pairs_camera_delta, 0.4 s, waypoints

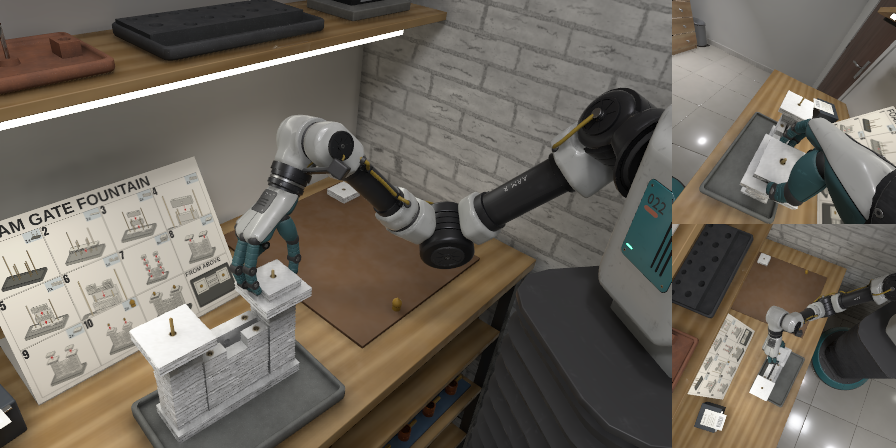R -99 83 851, 10 91 40, -75 33 -57, 59, tips 15 10 124, 23 85 125, 6 85 125, -10 43 56, -22 42 51. Base. Camera 1575, 6 -83 -56

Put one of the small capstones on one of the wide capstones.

position x=+0 y=+0 z=+0 rotation rx=-0.5 ry=-0.5 rz=+0.0 grip=+5 thumb thumb_x=+0 thumb_y=-3 thumb_z=+0 index index_x=+0 index_y=+3 index_z=+0 middle middle_x=+0 middle_y=+3 middle_z=+0 ring ring_x=+0 ring_y=-1 ring_z=+0 little little_x=+0 little_y=+0 little_z=+0 | base forward=+0 left=+0 turn_left=+0.0
